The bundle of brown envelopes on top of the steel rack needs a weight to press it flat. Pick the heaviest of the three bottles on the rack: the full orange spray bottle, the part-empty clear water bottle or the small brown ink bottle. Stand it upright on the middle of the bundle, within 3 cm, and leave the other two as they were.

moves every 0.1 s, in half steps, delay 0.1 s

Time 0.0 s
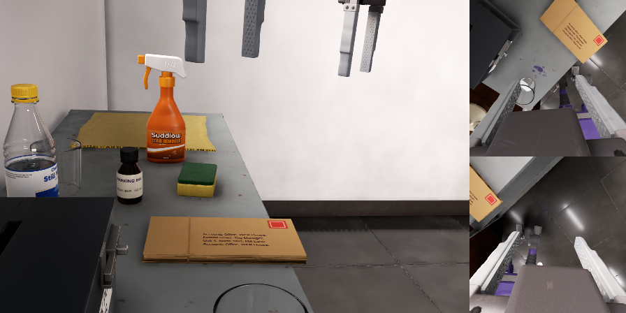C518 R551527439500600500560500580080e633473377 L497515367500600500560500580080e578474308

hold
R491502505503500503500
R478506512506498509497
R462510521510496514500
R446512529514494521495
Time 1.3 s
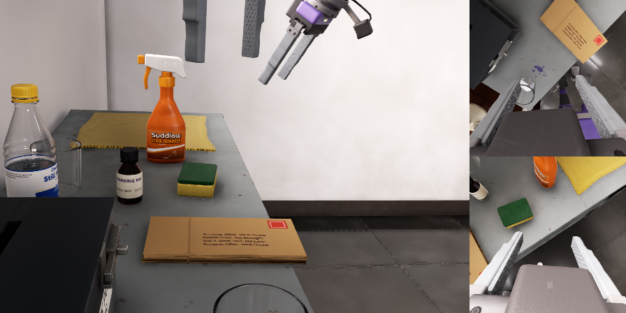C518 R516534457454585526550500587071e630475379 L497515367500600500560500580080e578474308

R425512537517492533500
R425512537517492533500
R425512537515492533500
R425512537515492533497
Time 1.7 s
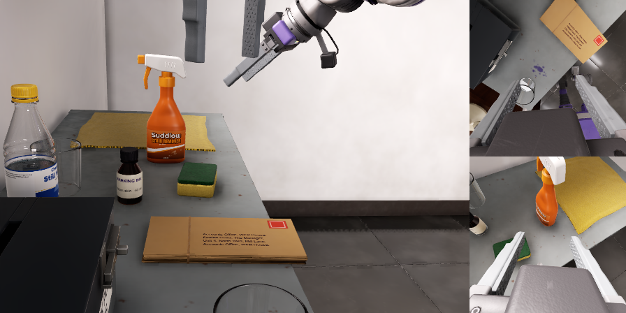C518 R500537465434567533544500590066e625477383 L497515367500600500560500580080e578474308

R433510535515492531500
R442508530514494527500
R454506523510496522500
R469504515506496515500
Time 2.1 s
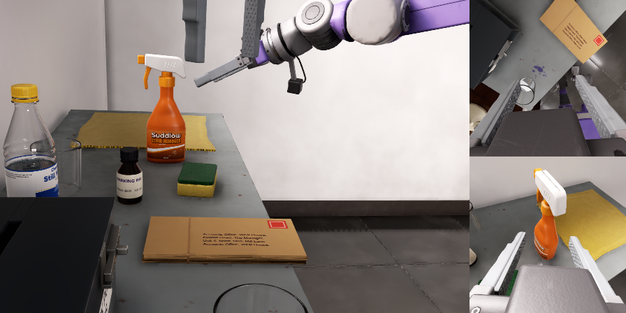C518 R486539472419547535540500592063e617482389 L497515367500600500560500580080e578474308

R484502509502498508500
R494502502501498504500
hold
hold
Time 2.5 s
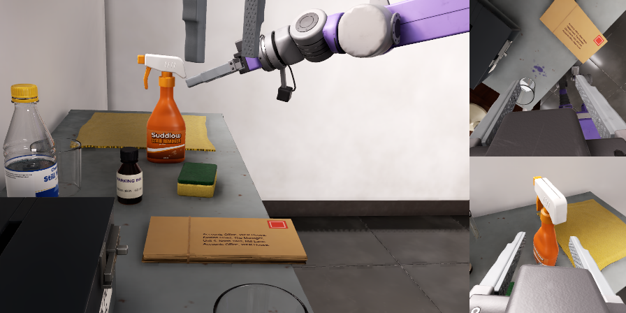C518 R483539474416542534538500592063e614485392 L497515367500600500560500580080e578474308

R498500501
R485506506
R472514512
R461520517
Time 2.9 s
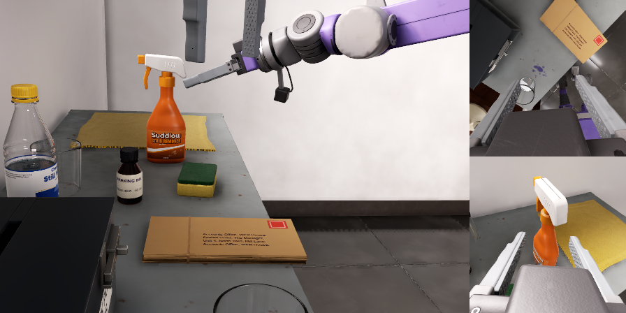C518 R480540475416542534538500593063e613486392 L497515367500600500560500580080e578474308

R454522521
R452524521
R452524521500502500500
R452524521
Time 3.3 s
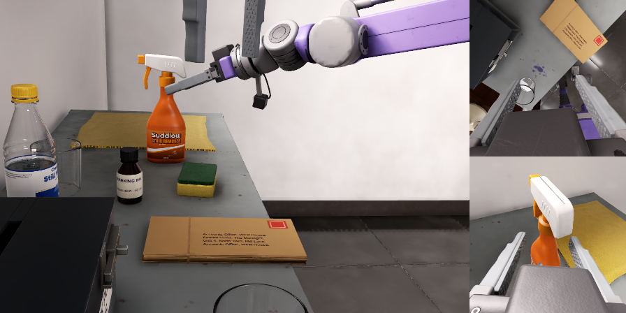C518 R470545479416542534538500592063e606493397 L497515367500600500560500580080e578474308

R454524521
R461520517
R472514512
R485508506
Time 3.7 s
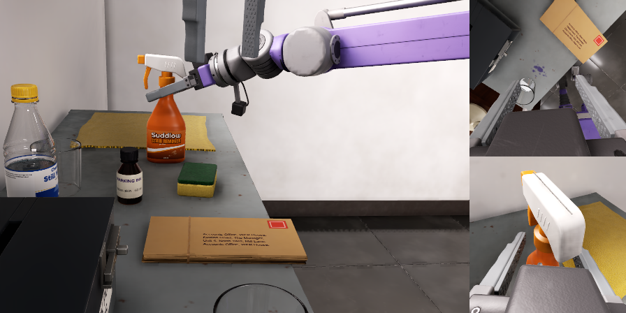C518 R461550483416542535539500592063e598503402 L497515367500600500560500580080e578474308

R496502501
hold
R502500499500500500460
R500500500500500500460
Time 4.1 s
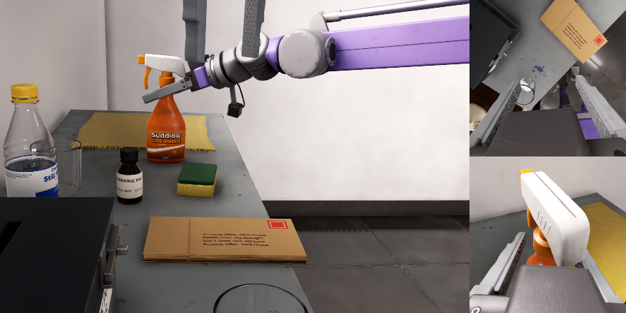C518 R460551484416542535539500592063e596505403 L497515367500600500560500580080e578474308

R500500500500500500460
R500500500500500500460
R500500500500500500471
hold
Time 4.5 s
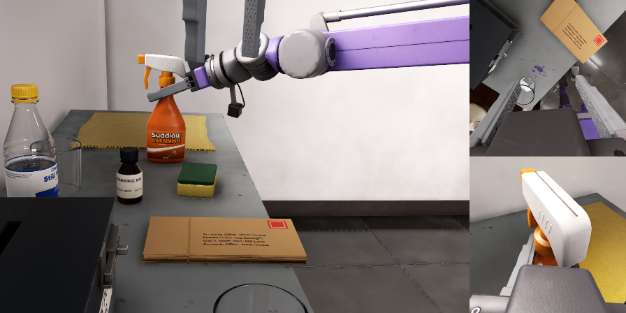C518 R460551484416542535539500592027e596505403 L497515367500600500560500580080e578474308

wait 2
R500484500
R501466496
R508446483500498500500
R513434465500496500500
R523440440500494500500
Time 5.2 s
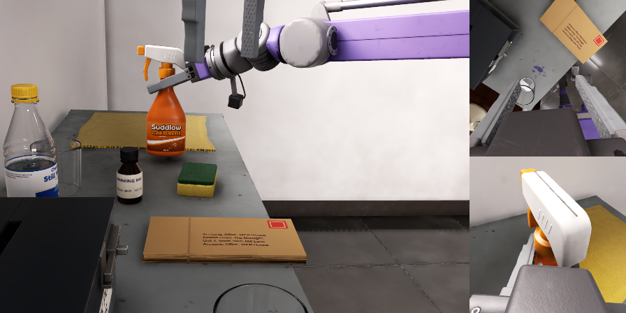C518 R460545482416543534538500592027e597503401 L497515367500600500560500580080e578474308

R531454417500490500500
R536472403501488502500
R537486399501488502500
R538494396500488500500
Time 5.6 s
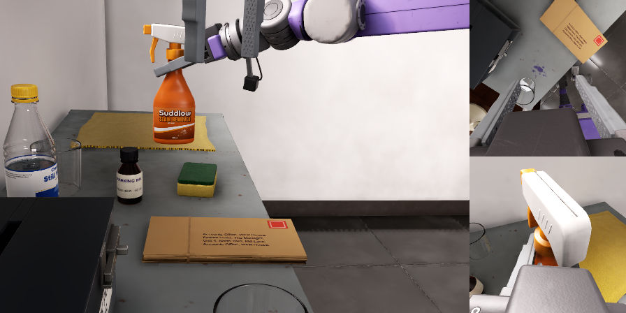C518 R467535466414542529532500595027e607490393 L497515367500600500560500580080e578474308

R538498394499488498500
R538498394500488500500
R538498394500486500500
R538500396500486500500
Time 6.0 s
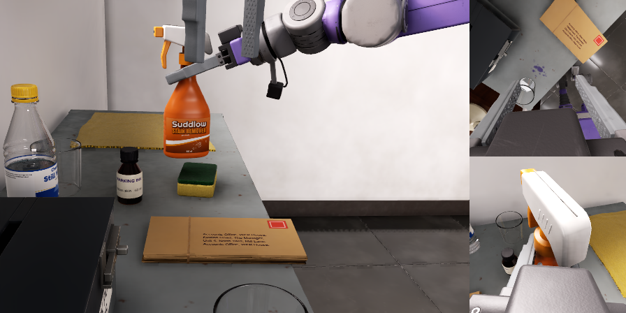C518 R474534446412542522525500597027e619480383 L497515367500600500560500580080e578474308

R537504399500488500500
R535508399500488500500
R535512401500488500500
R535518408500488500500
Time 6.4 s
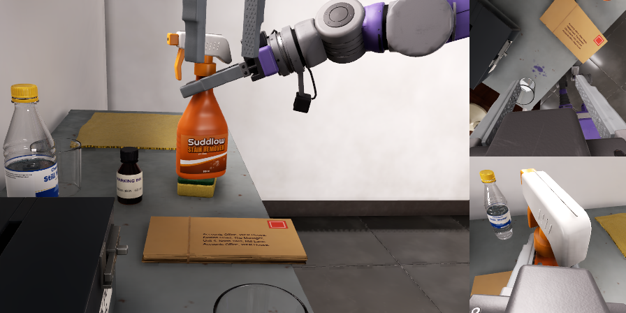C518 R483535421410542513514500599027e630474376 L497515367500600500560500580080e578474308

R533524414500490500500
R528528426500492500500
R523530438499492498500
R517524454499494498500
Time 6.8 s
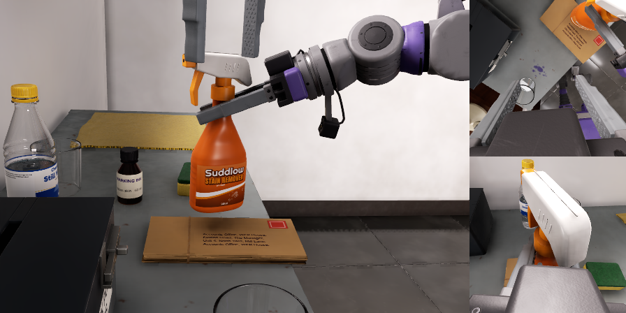C518 R490541402409542507507500600027e637472372 L497515367500600500560500580080e578474308

R509514473500496500500
R505506486
hold
hold
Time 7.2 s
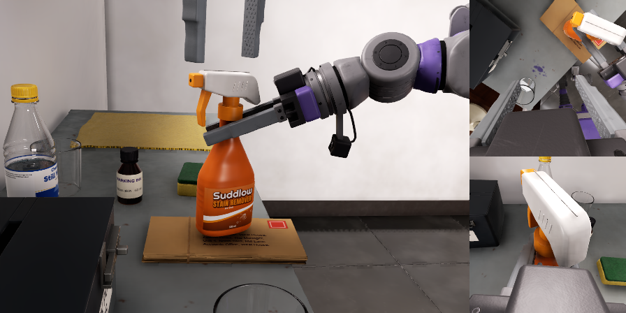C518 R492545395409542504504500600027e638472372 L497515367500600500560500580080e578474308

hold
R501504502
R500510500
R502512499
R502510499
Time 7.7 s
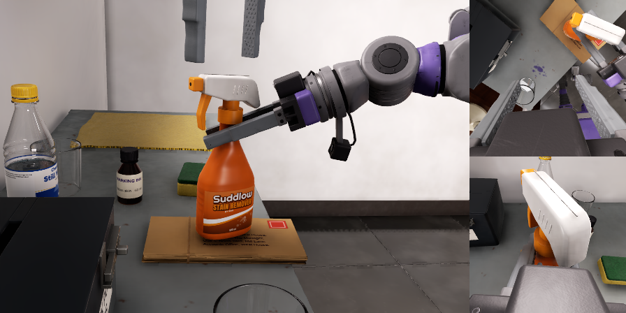C518 R492546395409542504504500600027e637472372 L497515367500600500560500580080e578474308

hold
hold
R500502500499500498500
hold
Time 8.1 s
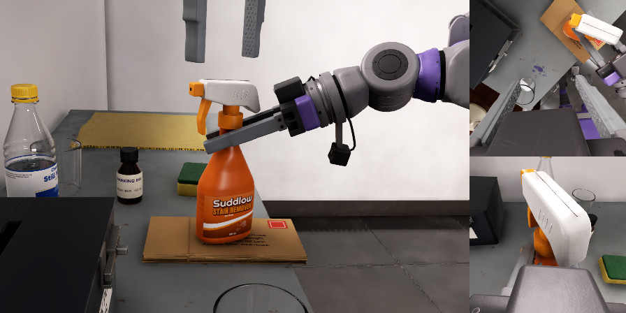C518 R492547395409542504504500600027e636472372 L497515367500600500560500580080e578474308

hold
R500498500500500500500
hold
hold
hold
R500500500500500500540
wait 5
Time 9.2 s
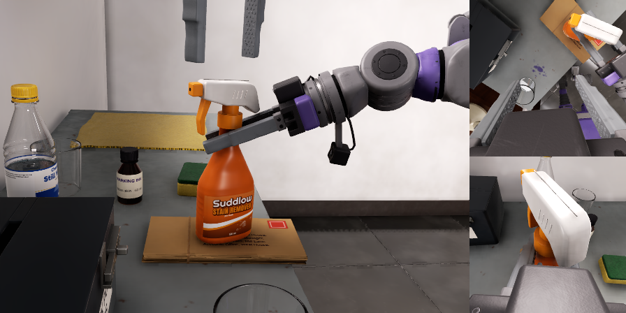C518 R492547395409542504504500600027e636472372 L497515367500600500560500580080e578474308

hold
hold
hold
hold
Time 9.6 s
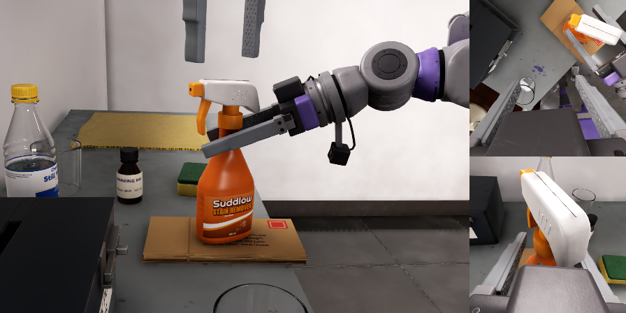C518 R492547395409542504504500600067e636472372 L497515367500600500560500580080e578474308

R502500499
R512496499
R527490499499500498500
R546482500499500496500
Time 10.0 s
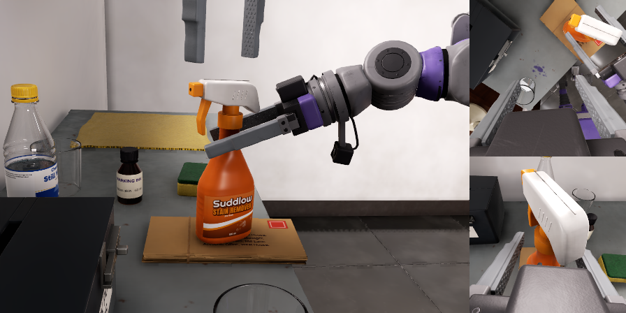C518 R494547395409542504504500600067e638472372 L497515367500600500560500580080e578474308

R562472498499500496500
R569464496501500496500
R574460497500500494500
R570450498499500490500
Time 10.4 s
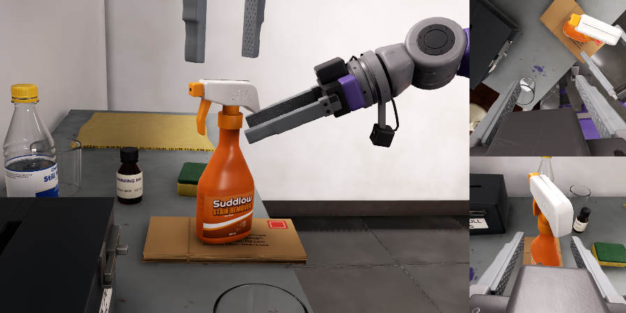C518 R508540395411546504504500600067e652470368 L497515367500600500560500580080e578474308

R562438498498500486500
R551438498498500486500
R543448499499500488500
R531462498500500492500
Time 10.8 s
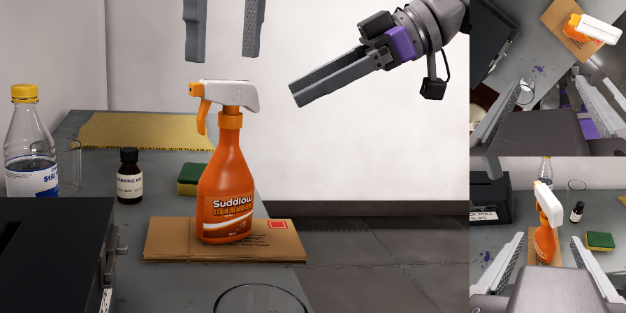C518 R521527394416554503504501600067e669471362 L497515367500600500560500580080e578474308

R520474499500500494500
R510486499
hold
hold
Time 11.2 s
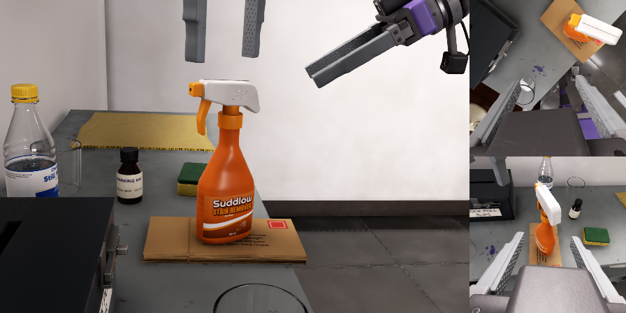C518 R525522394418558503504500600067e674473360 L497515367500600500560500580080e578474308

hold
hold
hold
hold
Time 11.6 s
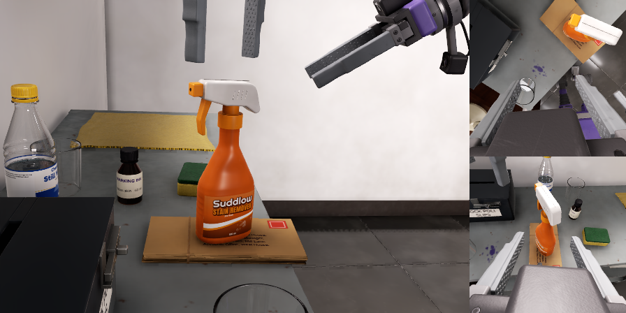C518 R525523394418558503504500600067e674473360 L497515367500600500560500580080e578474308

hold
hold
hold
hold
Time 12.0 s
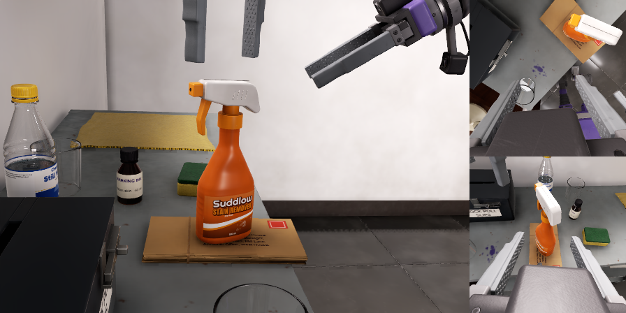C518 R525523394418558503504500600067e674473360 L497515367500600500560500580080e578474308

done
